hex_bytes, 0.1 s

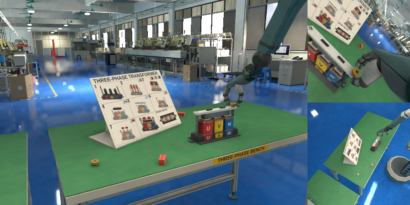R 365 269 1119, -2 100 -1, -55 -1 84, 37, tips 14 21 124, 24 72 125, 6 73 125. Base. Camera 416, 0 23 97, 100 1 0

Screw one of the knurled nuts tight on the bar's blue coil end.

8008008007F778E7609DE800800800800800800800800800800800800
